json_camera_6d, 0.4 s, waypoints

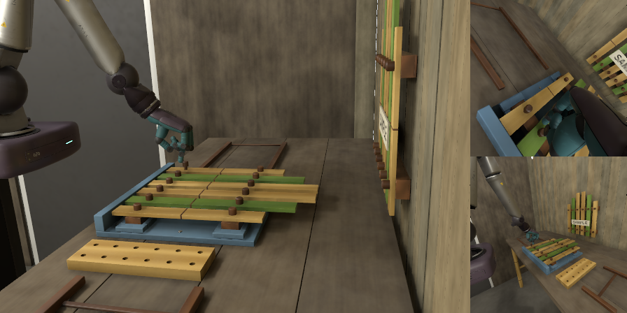R -142 4 1092, 5 96 26, 99 -9 13, 0, tips 21 44 81, 17 52 126, 6 44 74, -10 40 66, -22 39 60. Base. Camera 362, -5 -96 -26
{"arm": {"position": [-0.142, 0.004, 1.092], "rotation": [-0.145, -0.248, 0.958, 0.988, -0.087, 0.127], "gripper": 0.000, "thumb": [0.021, 0.044, 0.081], "index": [0.017, 0.052, 0.126], "middle": [0.006, 0.044, 0.074], "ring": [-0.010, 0.040, 0.066], "little": [-0.022, 0.039, 0.060]}, "base": [0.000, 0.000, 0.000]}

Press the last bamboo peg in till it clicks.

{"arm": {"position": [-0.132, 0.003, 1.132], "rotation": [-0.229, -0.238, 0.944, 0.972, -0.107, 0.209], "gripper": 0.000, "thumb": [0.021, 0.044, 0.081], "index": [0.017, 0.047, 0.124], "middle": [0.006, 0.043, 0.075], "ring": [-0.010, 0.040, 0.067], "little": [-0.022, 0.039, 0.060]}, "base": [0.000, 0.000, 0.000]}
